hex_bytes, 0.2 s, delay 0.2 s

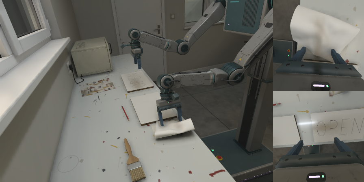R -36 382 1154, 0 100 0, -22 0 97, 110. L 115 550 701, 7 96 -28, -97 0 -25, 89. Camera 565, -5 45 89, 99 11 0

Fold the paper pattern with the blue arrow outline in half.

80080080080080080000080382F8007F08017FB044
